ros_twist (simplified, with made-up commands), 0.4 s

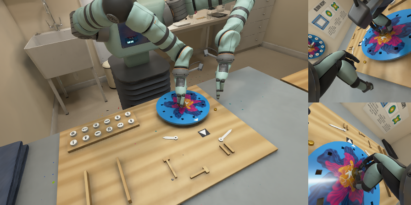R 461 36 41, 0 0 -100, 79 -62 0, 9, tips 11 23 91, 15 54 92, 5 37 54. L 490 192 68, 0 0 -100, -77 64 0, 48, tips 13 2 103, 12 -80 105, 5 -37 62. Base. Camera 914 -239 480, -74 25 -62, 40 91 -10

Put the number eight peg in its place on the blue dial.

right_twist: {linear: {x: 0.000, y: 0.001, z: 0.019}, angular: {x: 0.00, y: 0.00, z: 0.00}}
right_gripper: {position: 0.018}
right_thumb: {thumb_x: 0.005, thumb_y: -0.009, thumb_z: 0.000}
right_index: {index_x: -0.002, index_y: 0.016, index_z: 0.000}
right_middle: {middle_x: 0.000, middle_y: 0.000, middle_z: 0.012}
left_twist: {linear: {x: -0.001, y: -0.001, z: 0.000}, angular: {x: 0.00, y: 0.00, z: 0.00}}
left_gripper: {position: 0.048}
left_thumb: {thumb_x: 0.000, thumb_y: 0.000, thumb_z: 0.000}
left_index: {index_x: 0.000, index_y: 0.000, index_z: 0.000}
left_middle: {middle_x: 0.000, middle_y: 0.000, middle_z: 0.000}
cmd_vel: {linear: {x: 0.000, y: 0.000}, angular: {z: 0.000}}
